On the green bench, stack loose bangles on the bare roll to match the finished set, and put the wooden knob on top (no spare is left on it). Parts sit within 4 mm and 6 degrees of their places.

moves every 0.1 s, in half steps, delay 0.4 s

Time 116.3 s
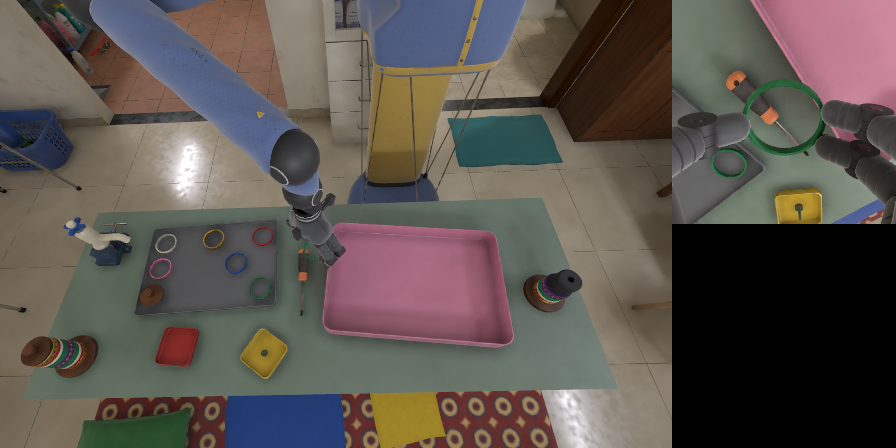C562 R485687328500600499576499435052t500462664i515538666m485537666e403562389

R617498488500486500500e578504430
R618496486500486498500e582502435
R615496488500484498500e584504439
R615494488498484500500e587504441
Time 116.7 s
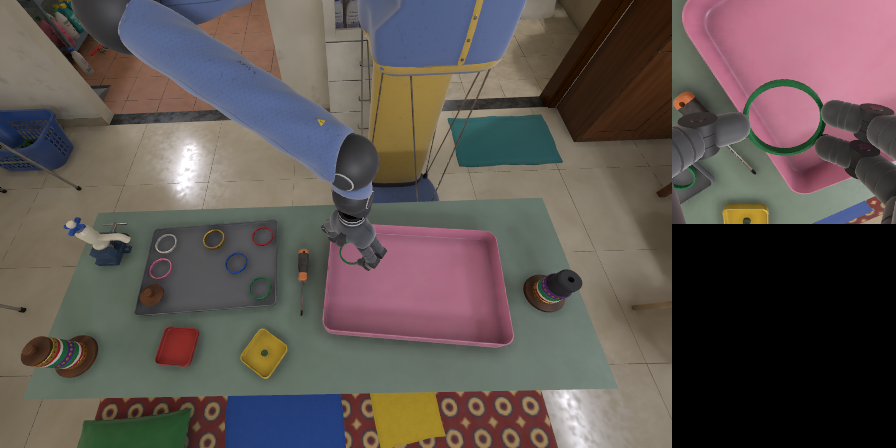C562 R506687326501600499582499443052t500462664i515538666m485537666e415561376

R615498488498484500500e593506444
R617500488500484500500e593508448
R618496486500484498500e596506452
R618496486498486498500e600506456
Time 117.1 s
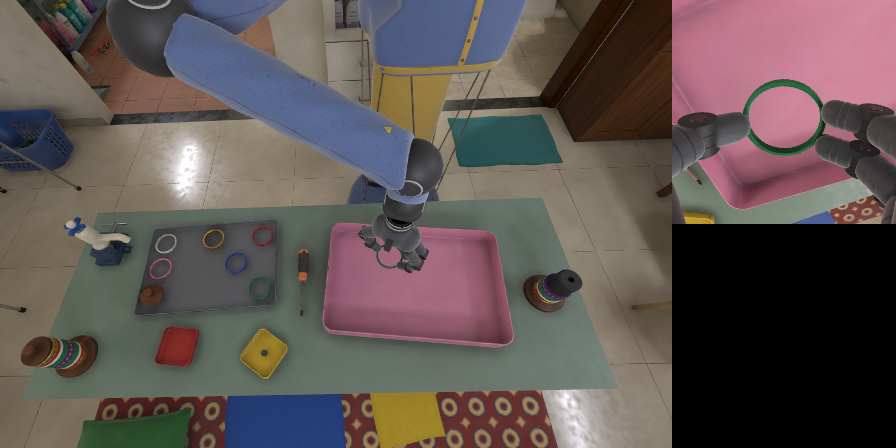C562 R533687322501600499588499453052t500462664i515538666m485537666e439561358

R617498488498486500500e600504460
R615498488500484500500e603510465
R616496486500484500500e605510469
R616496486498486498500e603508475
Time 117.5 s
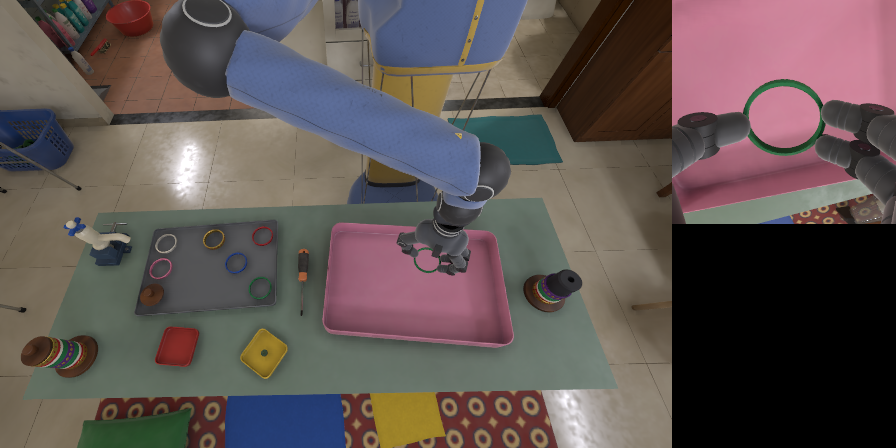C562 R558687319501600500593499464052t500462664i515538666m485537666e460561347

R615498488498486498500e604504479
R615498488498484500500
R617498488498484500500
R617498488498484500500
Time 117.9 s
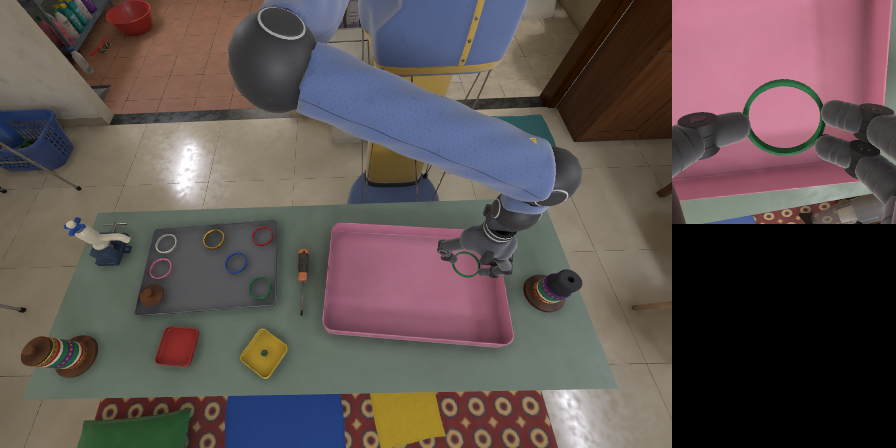C562 R582687316501600500597499474052t500462664i515538666m485537666e483562340

R615498488498486500500e613506498
R615498488498486498500e614506502
R615498488498488498500e612512506
R616496486498492498500e615512512
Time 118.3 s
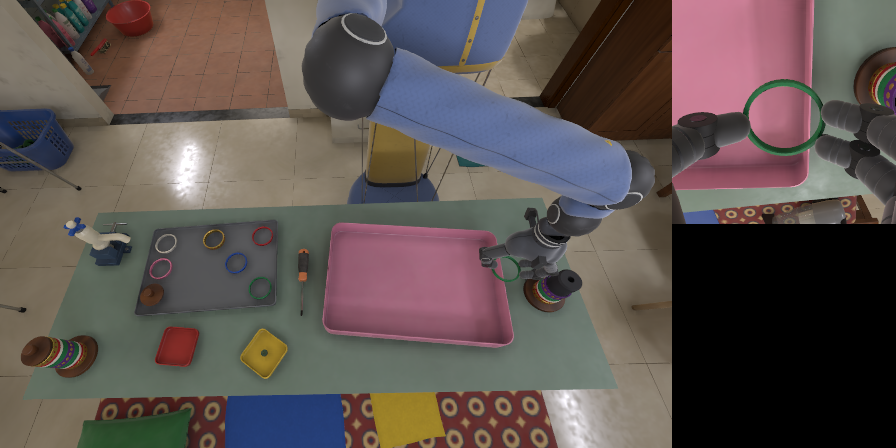C562 R606688313501600500599499486052t500462664i515538666m485537666e507563337

R607504489498494500500e613520516
R581508491e585518513
R553510495
R522514500
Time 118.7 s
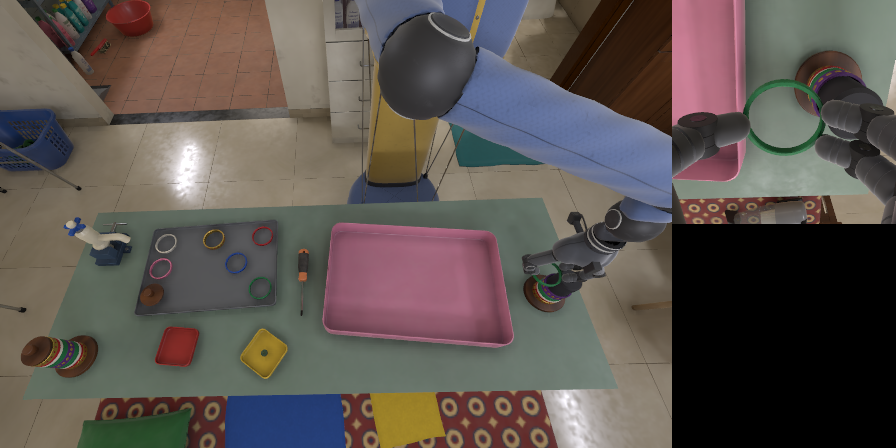C562 R628687310501600500600499493052t500462664i515538666m485537666e525563337

R506504503
hold
hold
R500498502
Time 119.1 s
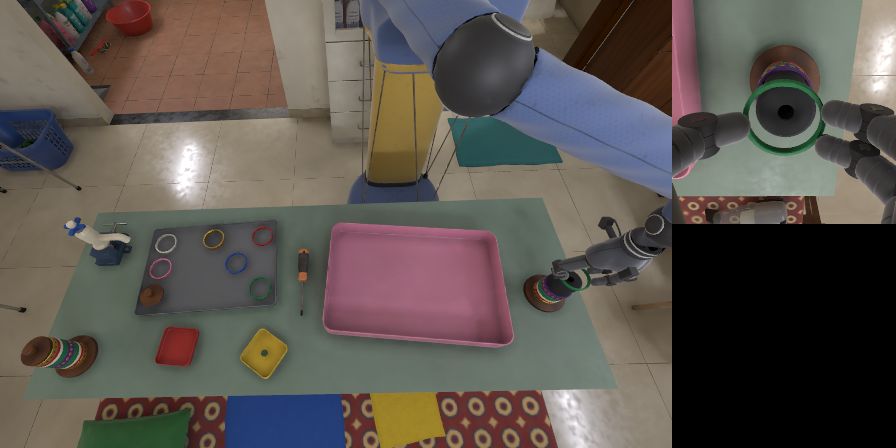C562 R643690308501600500600499495052t500462664i515538666m485537666e545567340

hold
R500500502
hold
hold
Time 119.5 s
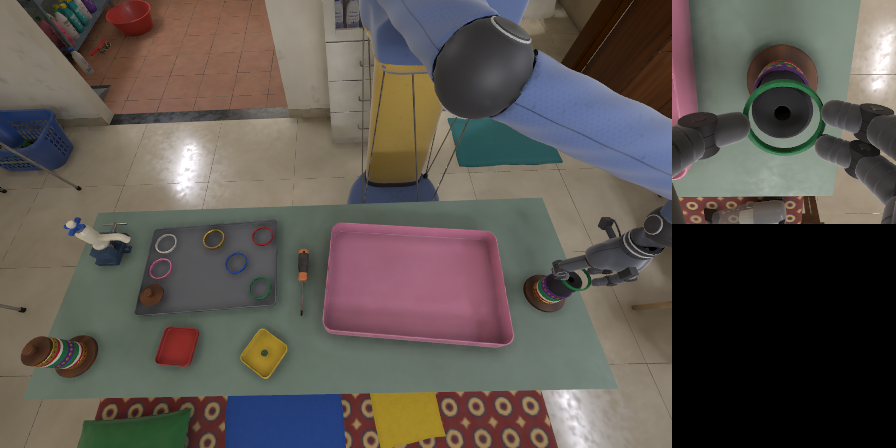C562 R643690308501600499600499495052t500462664i515538666m485537666e544567340

hold
R498506502
R496516504
R498520504t500504498i500496499m500497499
R500520502
R500520502
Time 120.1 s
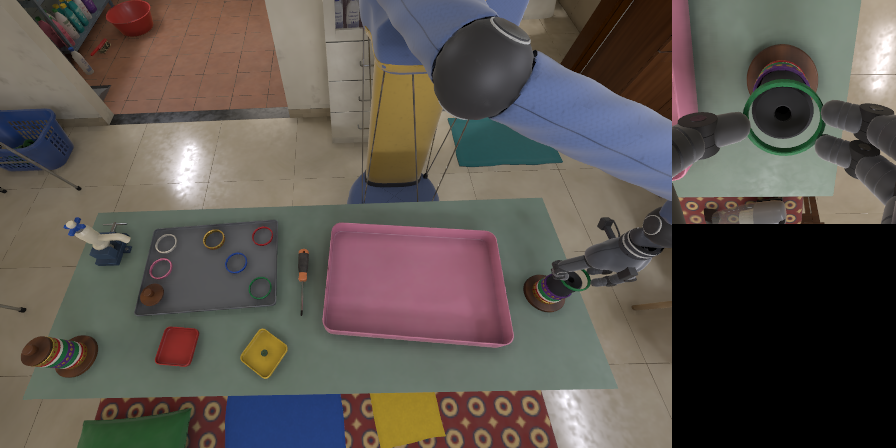C562 R643691308501600499600499495052t500462664i515538666m485537666e544567340

R500524502i500497499m500498499
R500530502
R500538502
R500536502
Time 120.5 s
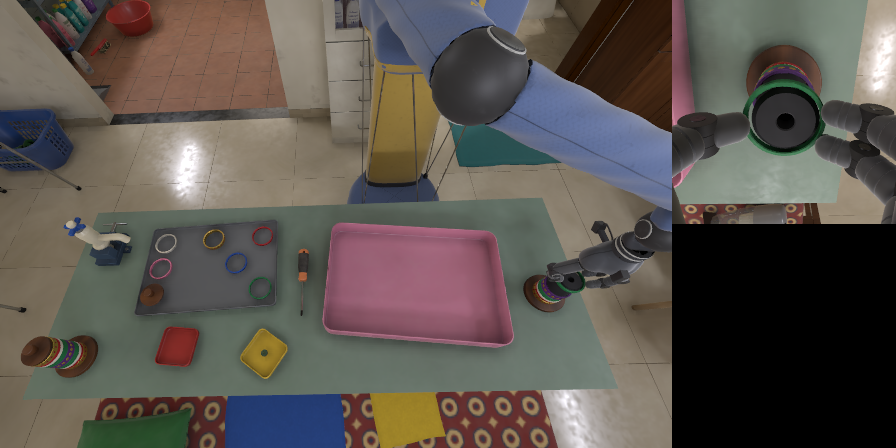C562 R643696308501600500600499495052t500462663i515538666m485537665e544571340

R500530502t500503499i500497499m500498500
R500512502500500500500t500501500i500499500m500499500
R500496502t500499501i500501501m500501501
Rt500499503i500502504m500502504
